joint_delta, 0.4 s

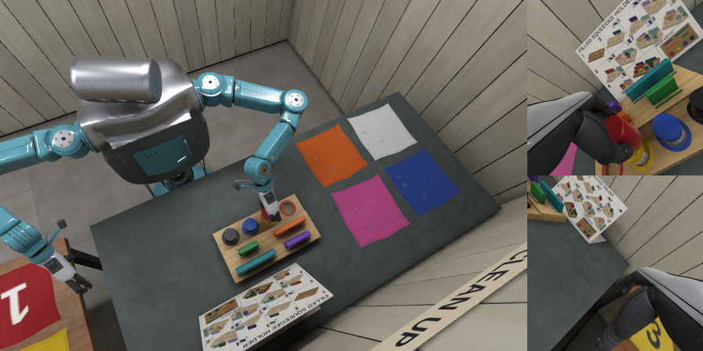R joints 77 102 -77 129 74 -47 25, 399 -406 975, 0 0 -100, 99 17 1, 96, tips 15 -12 123, 21 106 124, 4 106 125. L joints 86 60 -88 122 46 -75 75, 500 253 943, -1 0 -100, -99 -12 1, 43, tips 16 -17 124, 21 -75 125, 4 -75 125. Torso joints 294. Base. Camera 761 25 2016, -34 24 -91, 48 88 6

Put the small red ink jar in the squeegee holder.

Rt500501501i500500500m500500500 L489508514493481413615485t500485497i500511498m501506498 B500500500
